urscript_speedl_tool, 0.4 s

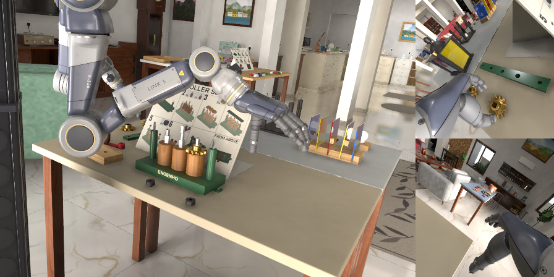R 179 236 748, 34 94 -1, 87 -32 -37, 96, tips 15 -12 123, 21 106 124, 4 106 125, -13 107 122, -28 104 102. L -309 407 1552, 1 100 0, -96 1 -29, 64, tips 15 -8 124, 24 -86 125, 6 -86 125, -10 -40 66, -22 -39 59. Base. Camera 479, 3 30 95, 99 -10 0

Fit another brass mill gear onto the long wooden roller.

speedl(in_tool([0.000, 0.000, 0.000, 0.00, 0.00, 0.00]), a=5) # right
rq_move(0) # right
set_thumb([0.000, 0.000, 0.000]) # right
set_index([0.000, 0.000, 0.000]) # right
set_middle([0.000, 0.000, 0.000]) # right
set_ring([0.000, 0.000, 0.000]) # right
set_little([0.000, 0.000, 0.000]) # right
speedl(in_tool([0.004, 0.008, 0.031, 0.00, 0.02, 0.00]), a=5) # left
rq_move(86) # left
set_thumb([0.000, 0.000, 0.000]) # left
set_index([0.000, 0.000, 0.000]) # left
set_middle([0.000, 0.000, 0.000]) # left
set_ring([0.000, 0.000, 0.000]) # left
set_little([0.000, 0.000, 0.000]) # left
set_base([0.000, 0.000, 0.000])
